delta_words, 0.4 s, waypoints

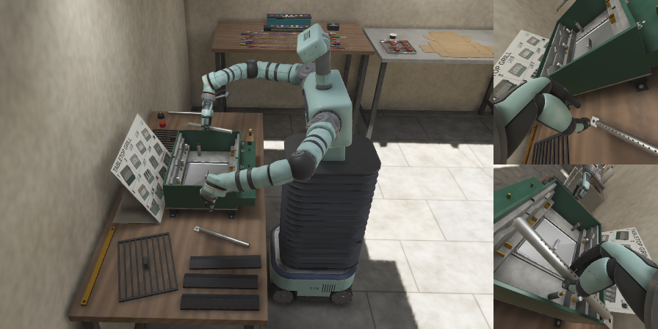R -167 978 1614, 0 100 0, -28 0 -96, 13, tips 13 26 104, 17 52 105, 3 51 105. L -134 1044 1149, 0 100 0, 55 0 -84, 12, tips 12 -22 104, 13 -57 106, 6 -37 62. Base. Camera 1176, 1 59 81, 100 -1 0

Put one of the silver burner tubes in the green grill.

R right 2 down 31 near 42 ccw 15 close 13t500513496i500491497m500494498 L right 0 open 1t500499500i500500500m500500500 B500500500
